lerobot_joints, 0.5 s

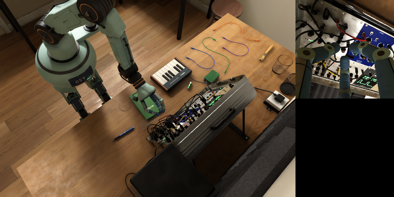R joints -23 41 127 26 -58 -90, 545 153 149, 89 0 -46, 4 100 8, 19, tips 0 -18 147, 15 9 147, -15 9 147. Torso joints 292. Base. Camera 880 -187 1099, -39 31 -87, 66 75 -3
{"j1.pos": -23.4, "j2.pos": 41.1, "j3.pos": 126.7, "j4.pos": 26.0, "j5.pos": -58.1, "j6.pos": -90.4, "grip.pos": 13, "thumb_x.pos": 0.0, "thumb_y.pos": -17.6, "thumb_z.pos": 146.5, "index_x.pos": 15.1, "index_y.pos": 8.8, "index_z.pos": 146.7, "middle_x.pos": -15.1, "middle_y.pos": 8.7, "middle_z.pos": 146.7, "t1.pos": 291.7, "forward.pos": 0.0, "left.pos": 0.0, "turn_left.pos": 0.0}

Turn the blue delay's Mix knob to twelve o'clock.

{"j1.pos": -28.0, "j2.pos": 38.1, "j3.pos": 118.6, "j4.pos": 36.2, "j5.pos": -47.1, "j6.pos": -121.7, "grip.pos": 14, "thumb_x.pos": 0.0, "thumb_y.pos": -18.3, "thumb_z.pos": 146.3, "index_x.pos": 15.6, "index_y.pos": 9.4, "index_z.pos": 146.2, "middle_x.pos": -15.6, "middle_y.pos": 9.1, "middle_z.pos": 145.9, "t1.pos": 291.7, "forward.pos": 0.0, "left.pos": 0.0, "turn_left.pos": 0.0}
